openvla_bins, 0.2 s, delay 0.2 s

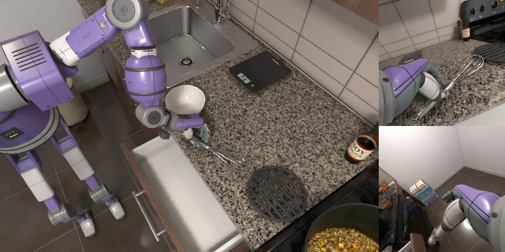R -402 243 504, 84 32 43, -18 93 -32, 96, tips 15 -12 123, 21 106 124, 4 106 125, -13 107 122. L 42 53 917, 35 70 62, -83 54 -14, 12, tips 18 -33 124, 21 -60 125, 4 -59 125, -12 -61 121. Camera 1719, -4 -58 -81

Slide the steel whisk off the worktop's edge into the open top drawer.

128 128 128 128 128 128 255 128 128 128 128 128 128 128 128 128 128 128 128 137 134 126 128 128 128 67 127 133 128 128 124 128 128 123 128 128 124 128
